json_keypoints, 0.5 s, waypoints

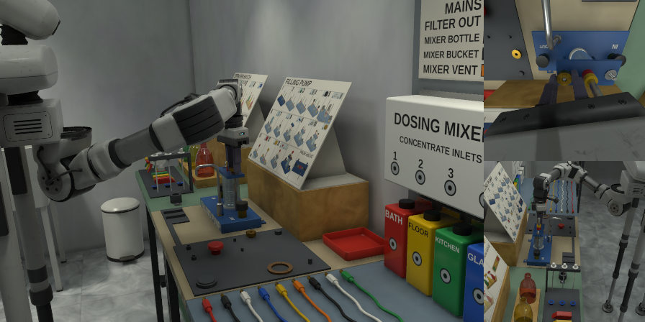R 688 135 160, 0 0 -100, -22 98 0, 27. Base. Camera 315 -1135 485, 29 93 -23, 95 -31 -5
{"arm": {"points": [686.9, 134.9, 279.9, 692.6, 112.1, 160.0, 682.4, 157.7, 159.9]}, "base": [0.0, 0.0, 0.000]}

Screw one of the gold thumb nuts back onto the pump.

{"arm": {"points": [686.7, 133.1, 277.9, 678.7, 127.2, 157.9, 695.1, 138.8, 157.9]}, "base": [0.0, 0.1, 0.000]}
